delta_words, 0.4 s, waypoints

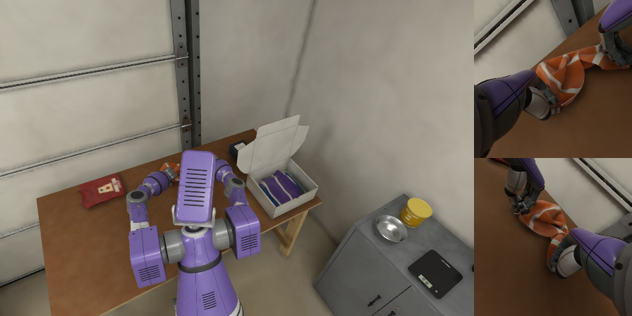R -161 1375 1211, 0 100 1, -83 0 56, 0, tips 13 45 121, 17 57 124, 4 56 123, -12 55 122. L -313 1375 1142, 0 100 1, 42 1 -91, 0, tips 15 -43 122, 20 -57 125, 4 -54 124, -13 -52 122. Base. Camera 1390, 5 70 71, 100 -8 0

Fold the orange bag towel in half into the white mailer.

R up 1 near 1 cw 1t507529484i502480491m501493498r500500500 L left 1 up 1 near 2 tipaway 0t505467481i499522489m500507496r500499500 B500500500
